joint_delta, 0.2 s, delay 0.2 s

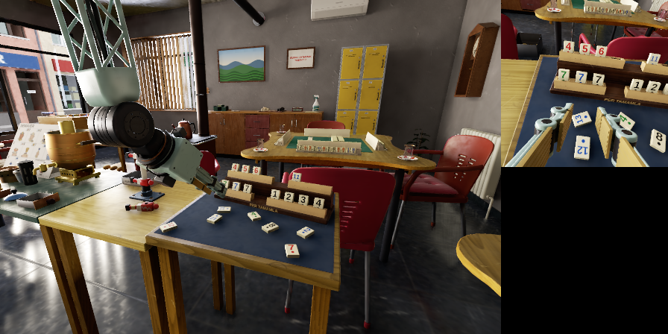R joints 32 53 121 156 43 3, 824 -380 100, 74 -13 -66, -17 -99 1, 43. Torso joints 150. Base. Camera 238 -716 370, 90 33 -29, 34 -94 -1

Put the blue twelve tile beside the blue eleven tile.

R520531525495540475499
